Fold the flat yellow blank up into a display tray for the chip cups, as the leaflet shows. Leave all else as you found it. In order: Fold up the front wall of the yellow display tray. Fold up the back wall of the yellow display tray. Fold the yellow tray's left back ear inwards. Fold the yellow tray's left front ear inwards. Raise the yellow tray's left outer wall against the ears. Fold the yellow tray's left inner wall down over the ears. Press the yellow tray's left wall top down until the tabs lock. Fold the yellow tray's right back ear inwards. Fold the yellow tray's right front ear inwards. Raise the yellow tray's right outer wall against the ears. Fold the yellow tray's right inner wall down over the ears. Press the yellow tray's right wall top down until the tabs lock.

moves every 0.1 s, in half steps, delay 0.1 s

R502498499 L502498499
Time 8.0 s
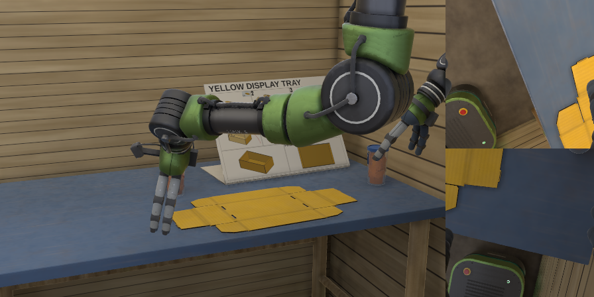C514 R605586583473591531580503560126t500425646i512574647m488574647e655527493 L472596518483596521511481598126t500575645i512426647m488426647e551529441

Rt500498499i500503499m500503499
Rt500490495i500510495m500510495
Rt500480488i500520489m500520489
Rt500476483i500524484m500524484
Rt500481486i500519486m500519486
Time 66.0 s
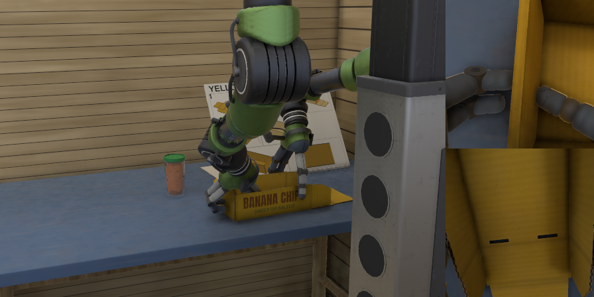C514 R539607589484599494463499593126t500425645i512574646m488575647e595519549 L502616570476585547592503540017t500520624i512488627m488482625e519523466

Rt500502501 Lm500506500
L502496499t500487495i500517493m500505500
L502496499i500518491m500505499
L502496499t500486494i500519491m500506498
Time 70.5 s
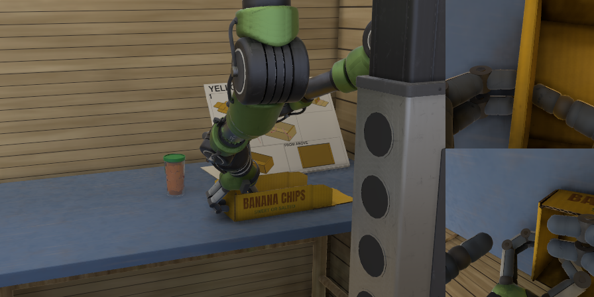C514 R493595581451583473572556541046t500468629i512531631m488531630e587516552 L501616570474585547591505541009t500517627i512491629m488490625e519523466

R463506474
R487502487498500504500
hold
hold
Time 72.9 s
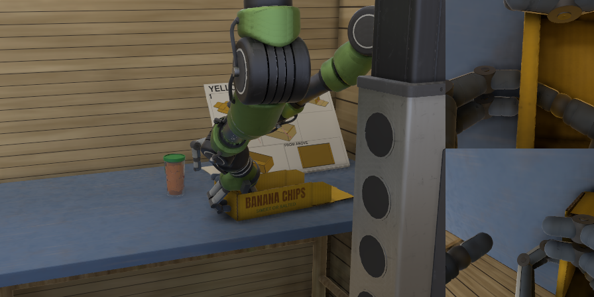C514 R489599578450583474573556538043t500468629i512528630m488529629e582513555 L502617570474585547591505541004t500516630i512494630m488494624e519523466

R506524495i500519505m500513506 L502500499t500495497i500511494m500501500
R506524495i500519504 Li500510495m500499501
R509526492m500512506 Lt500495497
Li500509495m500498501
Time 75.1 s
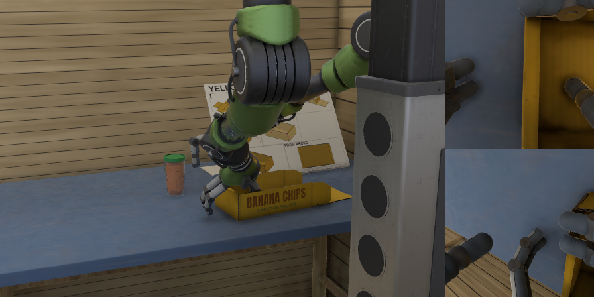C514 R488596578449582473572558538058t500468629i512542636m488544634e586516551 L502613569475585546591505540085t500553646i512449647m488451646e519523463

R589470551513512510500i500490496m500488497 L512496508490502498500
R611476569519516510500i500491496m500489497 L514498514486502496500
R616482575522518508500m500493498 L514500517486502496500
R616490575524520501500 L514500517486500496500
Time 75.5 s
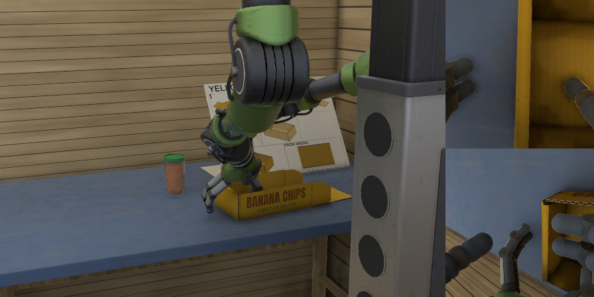C514 R499591585444581481572558538049t500468629i512534632m488534631e597520545 L503613570476587543592506540085t500552645i512449647m488449646e519523465

R615498574527522496500 L513500515486500496500
R613504575528524493500i500499500 L511500514486500496500
R613510575528524493500 L513498515486502496500
R613510578528524493500 L514500514486502496500
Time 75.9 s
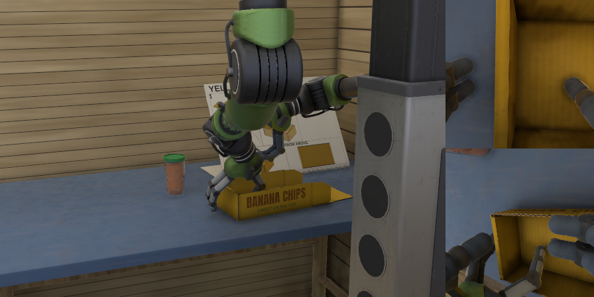C514 R521590600444583502577552537046t500468629i512532631m488531630e610524536 L506613573479591535592507539085t500552645i512449647m488449646e517524471

R600510568525522493500 L511498514489502496500
R565508545 L508500509492500496500
hold
L502500499
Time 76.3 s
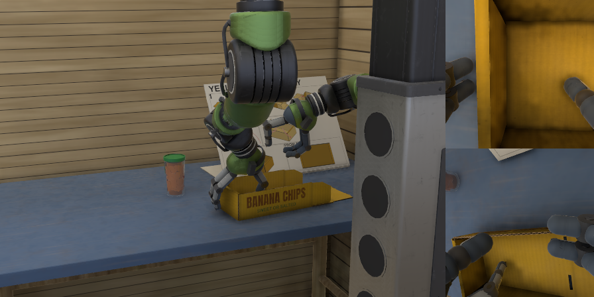C514 R536592611448583518583545534046t500468629i512531631m488531630e613524533 L507613575481594529592507538085t500552645i512449647m488449646e516524475

hold
hold
hold
hold
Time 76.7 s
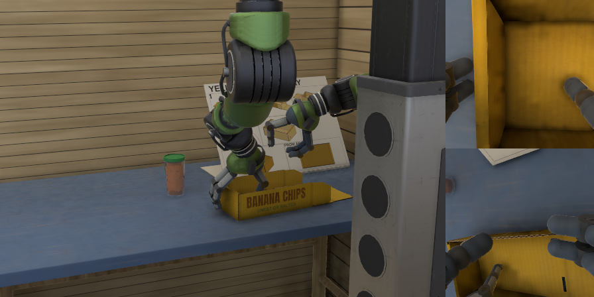C514 R536592612448583519583544534046t500468629i512531631m488531630e613524533 L507613575481594529592507538085t500552645i512449647m488449646e516524475

hold
L503498497
R502498499
hold
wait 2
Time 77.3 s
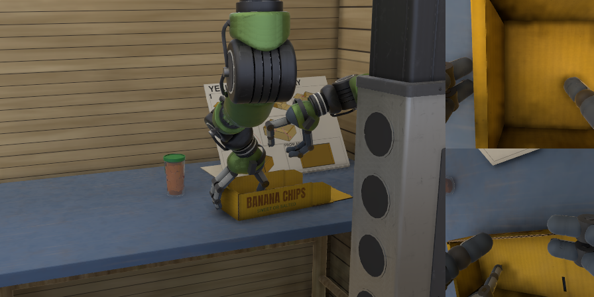C514 R536592612448583519583544534046t500468629i512531631m488531630e613524532 L508613575481594529592507538085t500552645i512449647m488449646e516524474

R503510510501498504500t500493508i500507508m500507508 L512508505500492500500
R508520522499496508500t500490512i500510512m500510512 L520518512500486500500
R511528532499494514500 L520524512500486500500
R511530535497494515500 L509526505
R511530535497494515500 L499526498500496500500
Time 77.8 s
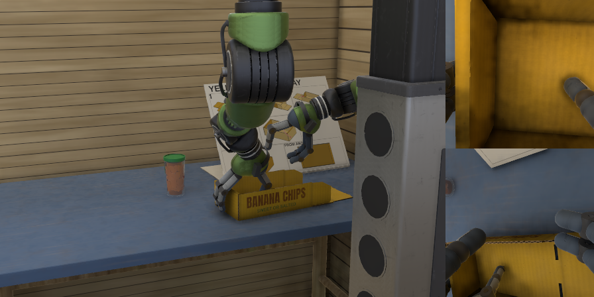C514 R537594615445581518581547535065t500459640i512541641m488541641e611524537 L510615577480594528590507543085t500552645i512449647m488449646e515525476

R509528534497494513500 L492532494
R506518526499496508500 L491532495t500503501
Lt500503501
R499504506
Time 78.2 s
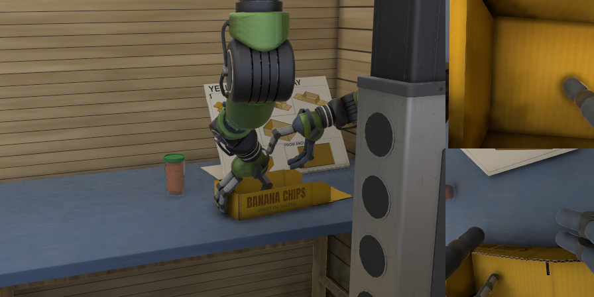C514 R538599620437576515575554537066t500458641i512541643m488541642e609521549 L510616577483594530590502544084t500551644i512449647m488449646e515524477

R500502503 Lt500503502
hold
hold
hold
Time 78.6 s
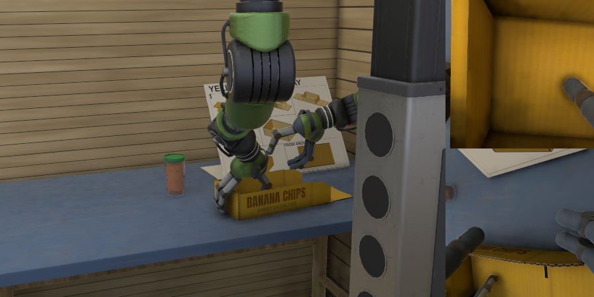C514 R538599620437576515575554538066t500458641i512541643m488541642e609521549 L510616577483594530590502544085t500551645i512449647m488449646e515525476

hold
R499504506
Lt500503502m500499501
L495528497t500504502
hold
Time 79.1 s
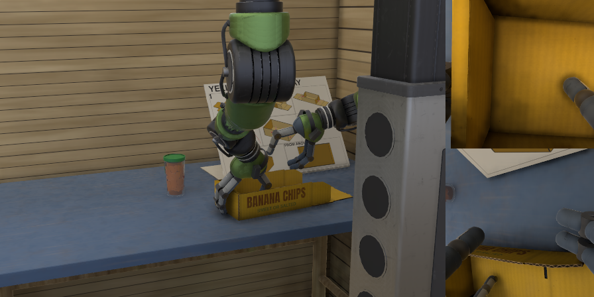C514 R538599621437576515575554538066t500458641i512541643m488541642e609521550 L510616577484594530590501544085t500551645i512449647m488449646e515525476

Lt500504501
hold
Lm500498500
R497510500
R495530494 Lt500504500
R496540485497498500500
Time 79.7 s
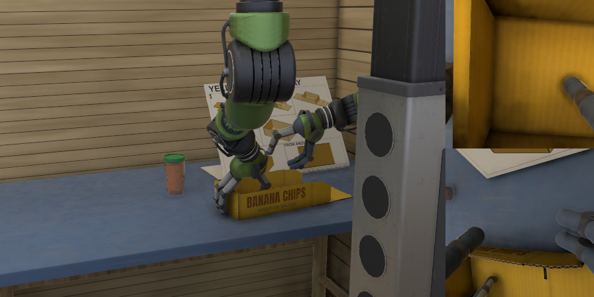C514 R538600620437576515575554537066t500458641i512541643m488541642e608521550 L510615577484594530590501544085t500552646i512449647m488450647e515525476

R501536476 Lm500497500
R508522465496496498500
R515510452495496497500
R517504439495496497500
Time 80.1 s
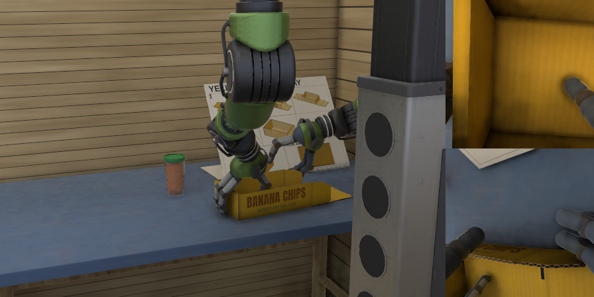C514 R539605616437577513575555538066t500458641i512541643m488541642e609521549 L510616577484594530590502544085t500552645i512449647m488450647e515525476

R514504429492496496500 Lm500497499
R502506426493496498500
R484506430493496498500
R465506441m500499500 Lm500501500
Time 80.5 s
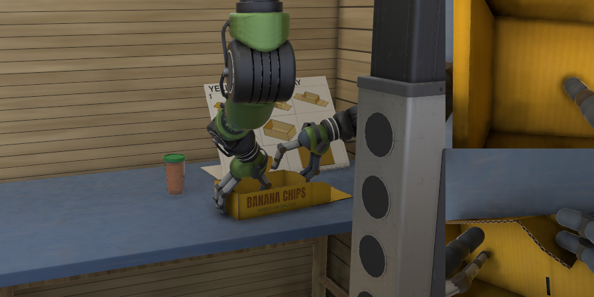C514 R540606604439579508575554538066t500458641i512541643m488542642e612524538 L510616577484594530590501544086t500552645i512449647m488447646e515525476

R448506455m500498501
R447504471
R463504484 Lm500502501
R500498500i500497500
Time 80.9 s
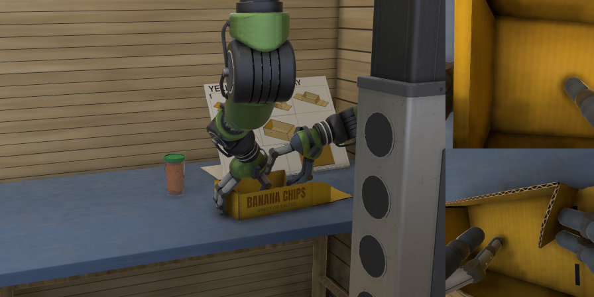C514 R533606596439579507575554538067t500458641i512543643m488541643e611524535 L510616577484594530590501544087t500552645i512449647m488448646e515525476

R551486521m500500499 Lm500503501
R594482529499498498500
R619484529496498498500i500498499
R621496509495496497500i500499500m500501500
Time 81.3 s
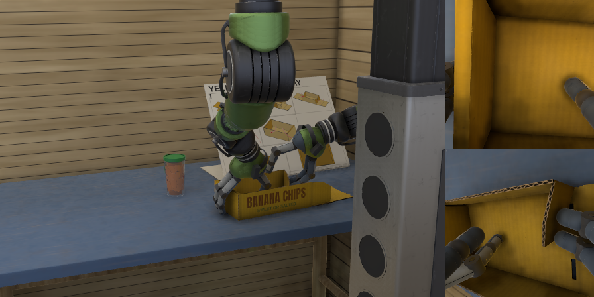C514 R539605598439579507575555538065t500458641i512541643m488540643e613524534 L510616577484594530590502544087t500553645i512449647m488448647e515525476

R611502481493496498500i500501500 Lm500503500
R594504451493494495500i500501500
R576506425491494495500 Lm500504500
R555508413491494495500
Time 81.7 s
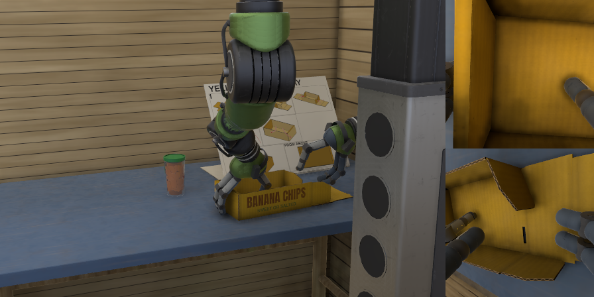C514 R558604596440580503575555538066t500458641i512541643m488541643e616525529 L510616577484594530590502544086t500552645i512449647m488448647e515525476

R532510409492494496500 Lt500503501
R507510420495496497500
R481508436
R463506461
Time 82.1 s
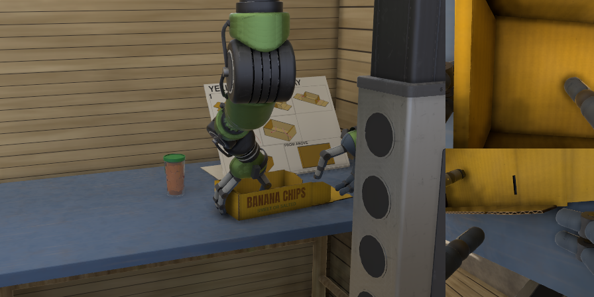C514 R565605581442581498575555538066t500458641i512541642m488541643e617524517 L510616577484594530590502544086t500552645i512449647m488449646e515525476

R457504491 Lm500502501
R458502519
R460500543503502503500 Lt500502501
R456500554505504503500
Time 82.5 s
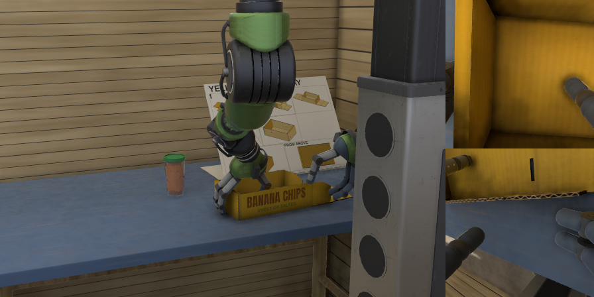C514 R559606577442582498575554538066t500458641i512541642m488541643e619524514 L510616577483594530590502544086t500552645i512449647m488450647e515525476

R449502560505504503500
R441504551505504503500
R433506535
R432506512 Lm500502500
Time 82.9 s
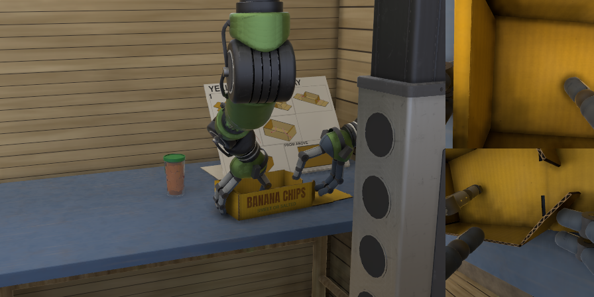C514 R549606586441581501575555538066t500458641i512542642m488541643e617525524 L510616577483594530590502544086t500552645i512449647m488449647e515525476

R434506492
R448506481
R467504485m500498500
R486502493m500497500
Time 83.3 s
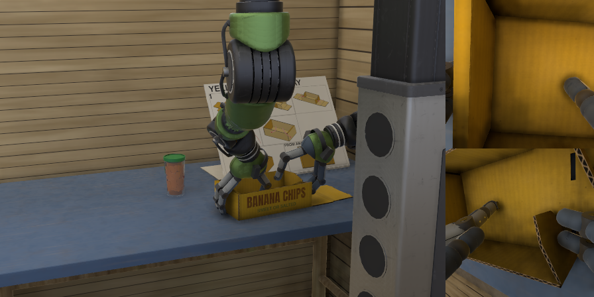C514 R540606586441580502575554538067t500458641i512541642m488543643e616525526 L510616577483594530590502544086t500552645i512449647m488449647e515525476

hold
Rm500496500
hold
R501500504t500503496i500496496m500497500
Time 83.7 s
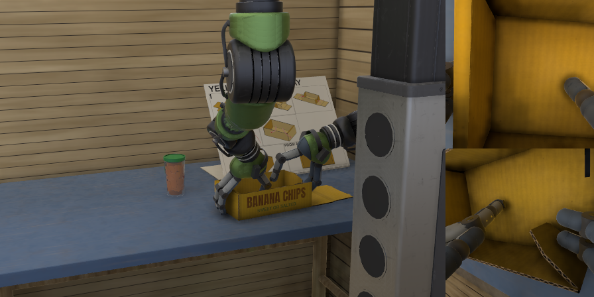C514 R538606585440580502575555538067t500458641i512541642m488542643e616525525 L510616577483594530590502544086t500552645i512449647m488449647e515525476

R523490522500500500500t500505493i500494493m500499500
R551478543503498500500t500505493
R568472558515486496500t500505493i500496493
R572474563530468489500t500505494i500496494 Lm500501500
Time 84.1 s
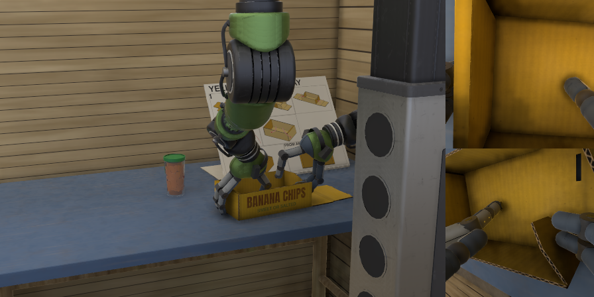C514 R543604588440580502574555539058t500463634i512535636m488541643e616525526 L510616577483594530590502544086t500552645i512449647m488449647e515525476

R564476562549446481500t500505499i500497499m500494498
R558480561565430475500t500502498i500498498m500497497 Lt500502502
R553488555572420472500m500496493
R550494552575414472500m500497493
